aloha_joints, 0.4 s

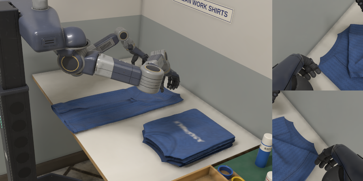R joints 36 80 -95 79 62 -51 34, 618 -133 910, 0 0 -100, 95 30 0, 43, tips 15 18 124, 21 76 125, 4 76 125, -13 77 122, -28 78 110. L joints 0 41 -8 78 10 -82 -7, 618 123 910, -1 0 -100, -96 29 1, 43, tips 15 -18 124, 21 -76 126, 4 -76 125, -13 -77 122, -27 -79 109. Torso joints 578. Base. Camera -352 -1295 1692, 49 73 -47, 85 -53 7
[-0.008, 0.710, -0.132, 1.367, 0.180, -1.433, -0.125, 0.45, 0.015, -0.018, 0.124, 0.021, -0.076, 0.126, 0.004, -0.076, 0.125, -0.013, -0.077, 0.122, -0.027, -0.079, 0.109, 0.628, 1.402, -1.650, 1.370, 1.073, -0.896, 0.591, 0.45, 0.015, 0.018, 0.124, 0.021, 0.076, 0.125, 0.004, 0.076, 0.125, -0.013, 0.077, 0.122, -0.028, 0.078, 0.110, 0.578, 0.000, 0.000, 0.000]

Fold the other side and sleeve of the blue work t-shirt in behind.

[-0.039, 0.814, -0.128, 1.137, 0.147, -1.294, -0.074, 0.45, 0.015, -0.018, 0.124, 0.021, -0.076, 0.126, 0.004, -0.077, 0.125, -0.013, -0.077, 0.122, -0.027, -0.079, 0.109, 0.488, 1.375, -1.616, 1.137, 1.078, -0.870, 0.552, 0.45, 0.015, 0.017, 0.124, 0.021, 0.076, 0.125, 0.004, 0.076, 0.125, -0.013, 0.077, 0.122, -0.028, 0.078, 0.110, 0.578, 0.000, 0.000, 0.000]
